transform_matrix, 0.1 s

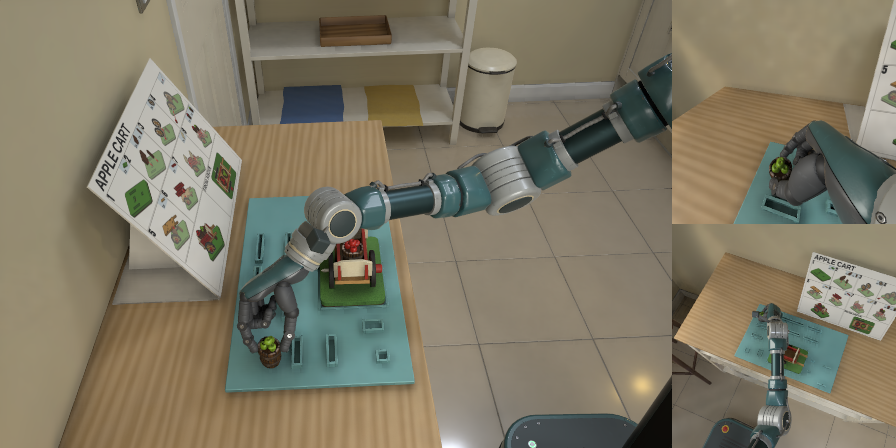R 718 48 55, 0 59 -81, 100 1 0, 19, tips 15 21 124, 15 67 125, 6 44 72, -10 40 64, -21 39 58. Base. Camera 599 548 750, 1 -74 -67, -100 0 -2
matrix: -0.008 1.000 -0.001 0.718 0.809 0.007 0.587 0.048 0.587 0.004 -0.809 0.055; gripper: 0.019; thumb: 0.015 0.021 0.124; index: 0.015 0.067 0.125; middle: 0.006 0.044 0.072; ring: -0.010 0.040 0.064; little: -0.021 0.039 0.058
base: 0.000 0.000 0.000

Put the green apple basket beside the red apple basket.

matrix: -0.008 1.000 -0.001 0.719 0.809 0.007 0.587 0.048 0.587 0.004 -0.809 0.058; gripper: 0.004; thumb: 0.015 0.030 0.123; index: 0.016 0.058 0.123; middle: 0.006 0.044 0.069; ring: -0.010 0.040 0.061; little: -0.020 0.039 0.055
